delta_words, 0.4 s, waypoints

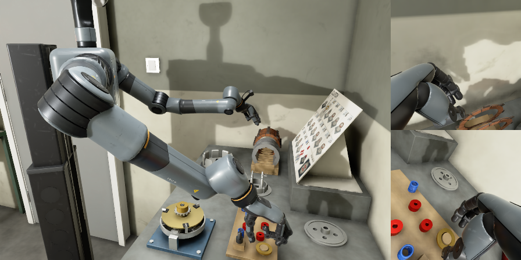R 174 468 554, 0 100 0, 100 0 -5, 47, tips 17 15 124, 26 79 125, 6 79 125, -13 40 66. L 312 357 1270, 54 82 -16, -29 1 -96, 12, tips 16 -33 123, 25 -61 124, 6 -61 125, -13 -40 67. Base. Camera 524, 0 30 95, 100 1 0

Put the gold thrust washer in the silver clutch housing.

R left 1 down 27 away 1 tipaway 0 close 14t500506500i499494500m500495500r500500500 L right 0 open 1t500500500i500500500m500500500r500500500
